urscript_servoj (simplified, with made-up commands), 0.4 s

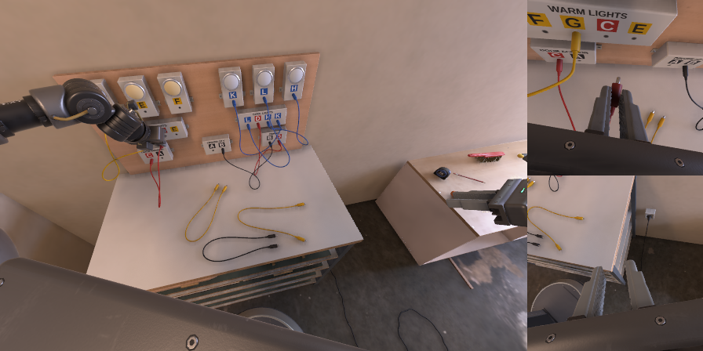R joints 77 82 -72 119 -55 8 82, 487 -389 332, 44 48 -76, 74 -67 1, 25. L joints 95 68 -102 105 -58 -27 135, 582 496 269, 56 14 -82, 25 -97 0, 11. Torso joints 871. Base. Head 12 50. Camera 126 16 743, 63 14 -77, 21 -98 0
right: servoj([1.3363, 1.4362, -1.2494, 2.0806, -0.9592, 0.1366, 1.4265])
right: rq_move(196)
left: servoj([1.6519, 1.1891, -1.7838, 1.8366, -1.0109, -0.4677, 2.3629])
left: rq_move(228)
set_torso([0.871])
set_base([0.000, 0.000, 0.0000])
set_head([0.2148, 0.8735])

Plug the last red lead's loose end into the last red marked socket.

right: servoj([1.3322, 1.4395, -1.2517, 2.0850, -0.9525, 0.1336, 1.4252])
left: servoj([1.5614, 1.0527, -1.7806, 1.5834, -0.9683, -0.4954, 2.4365])
left: rq_move(255)
set_torso([0.873])
set_base([0.000, 0.000, -0.0004])
